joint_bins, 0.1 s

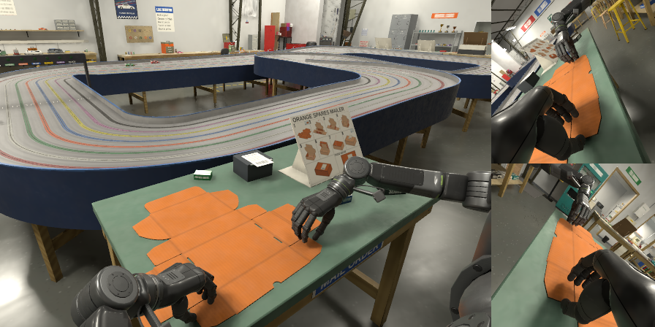R joints 35 51 -41 95 105 -59 -64, 440 -180 22, 6 30 -95, 17 94 31, 30, tips 15 24 124, 21 69 125, 4 69 126, -12 70 122, -28 72 109. L joints 27 39 -22 95 92 -74 -62, 442 169 21, 5 -30 -95, -15 94 -31, 30, tips 15 -25 124, 21 -69 126, 4 -69 125, -12 -70 122, -28 -72 109. Torso joints 278. Base. Camera 64 376 534, 69 -59 -42, -65 -76 1

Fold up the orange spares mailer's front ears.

128 127 128 129 127 128 129 83 128 128 128 128 128 128 128 128 128 128 128 128 128 128 128 128 128 128 128 127 128 129 81 128 128 128 128 128 128 128 128 128 128 128 128 128 128 128 128 128 128 128
